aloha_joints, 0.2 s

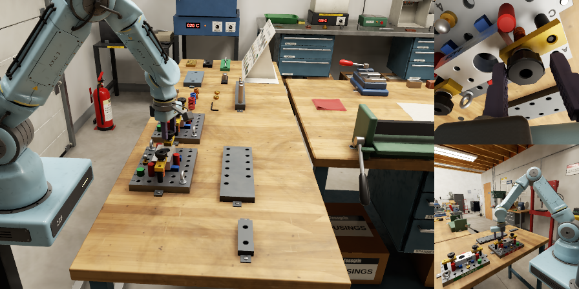R joints -6 32 38 119 -43 45 -107, 414 245 91, 0 0 -100, 34 94 0, 41. Torso joints 569. Base. Camera 617 -812 600, -4 89 -45, 100 5 2
[-0.096, 0.562, 0.662, 2.083, -0.754, 0.780, -1.870, 0.57, 0.569, 0.000, 0.000, 0.000]

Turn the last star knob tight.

[-0.084, 0.570, 0.679, 2.077, -0.771, 0.793, -1.946, 0.57, 0.569, 0.000, 0.000, 0.000]
